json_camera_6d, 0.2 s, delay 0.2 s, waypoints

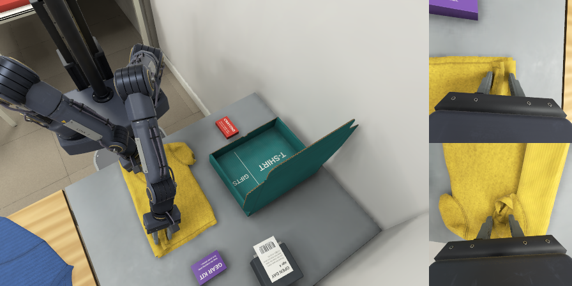R -254 95 1048, 26 49 83, -81 58 -9, 36. L -176 322 920, -9 83 55, -88 20 -44, 36. Base. Camera 985, 0 -51 -86
{"right": {"position": [-0.254, 0.095, 1.048], "rotation": [0.527, 0.653, -0.544, -0.810, 0.579, -0.089], "gripper": 0.036}, "left": {"position": [-0.176, 0.322, 0.920], "rotation": [0.472, 0.524, -0.709, -0.877, 0.199, -0.437], "gripper": 0.036}, "base": [0.000, 0.000, 0.000]}

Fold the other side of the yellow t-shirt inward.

{"right": {"position": [-0.241, 0.087, 1.049], "rotation": [0.524, 0.654, -0.545, -0.817, 0.567, -0.104], "gripper": 0.041}, "left": {"position": [-0.165, 0.314, 0.922], "rotation": [0.472, 0.523, -0.710, -0.881, 0.240, -0.409], "gripper": 0.041}, "base": [0.000, 0.000, 0.000]}
